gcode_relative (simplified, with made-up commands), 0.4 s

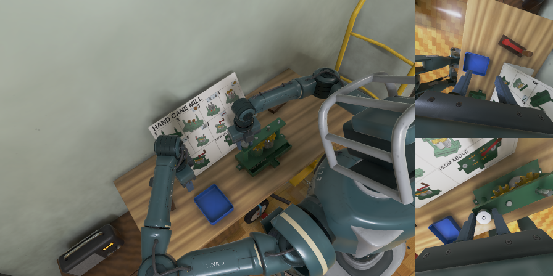R 437 52 151, 0 0 -100, -22 -97 0, 37. L 399 330 256, 0 0 -100, 100 3 0, 52. Base. Camera -23 404 1053, 53 -23 -82, -57 -81 -14

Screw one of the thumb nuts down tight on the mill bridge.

T1 G91 G1 X0.0 Y0.0 Z0.0 A0.0 B0.0 C11.5 S43.9
